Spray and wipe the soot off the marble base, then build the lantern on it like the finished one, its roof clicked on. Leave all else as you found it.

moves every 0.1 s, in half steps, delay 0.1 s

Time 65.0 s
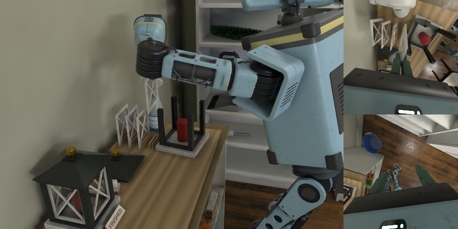C527 R641620667500600500595500531077e706565625 L475619567491599492595506471005e483577495

L507394506511500502500e519436495
L512406508511498500500e522444500
L519420510509492496500e520454503
L522448509504482494500e519462506
L526480507500470489500e516470509
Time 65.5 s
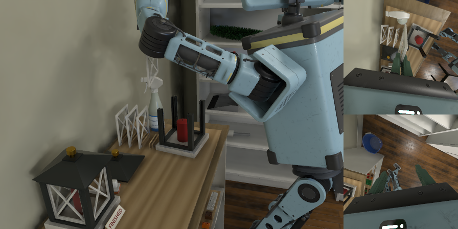C527 R641620667500600500595500531077e706565625 L479593569493600501597508476005e488562496

L531494508498466488500
L533498509498466488500
L534506511500466487500
L531508510498466488500
L529512508495466491500
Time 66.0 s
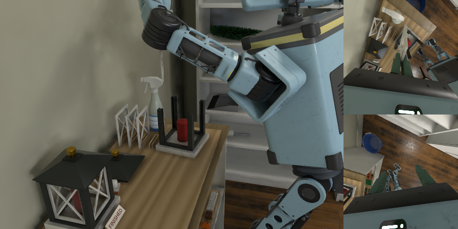C527 R641620667500600500595500531077e706565625 L487593571504600499600496508005e490561498

L526516507493464492500
L526520505491464493500
L523524504490466495500e504498509
L521526505490466495500e504498509
L521526505490466495500e502502510
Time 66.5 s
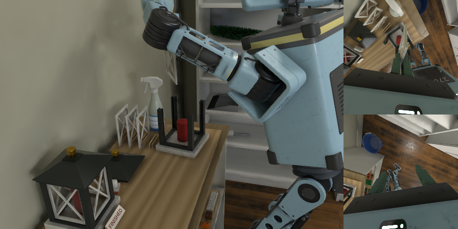C527 R641620667500600500595500531077e706565625 L494598573512599494591492541005e490561502

L521526505490466495500e500506511
L521526505490466495500e500506511
L518526504490466495500e501502508
L521526505492464495500
L521526505492464495500
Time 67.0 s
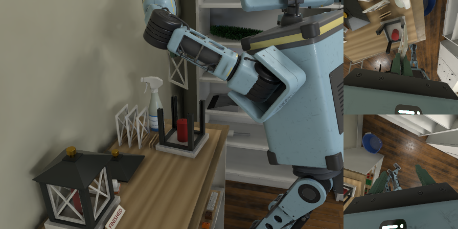C527 R641620667500600500595500531077e706565625 L500606574519598489572493569005e491562504

L521530505489466493500
L522526507489466493500
L519524506490468495500
L514518503492474496500
L510512503495482498500
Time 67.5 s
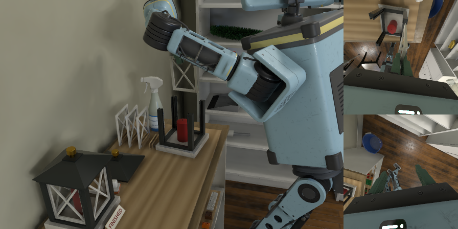C527 R641620667500600500595500531077e706565625 L506613576528595487546498589005e490564506

L505506502
hold
hold
L501516502499500498500
L501532504499502496500
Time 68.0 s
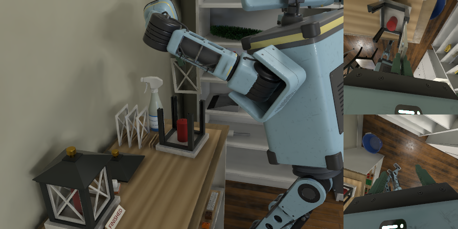C527 R641620667500600500595500531077e706565625 L507615576530595488541499591005e489565506

L501532502
L500522500
L496512501501500502500
L494506502
L500504500502500506500
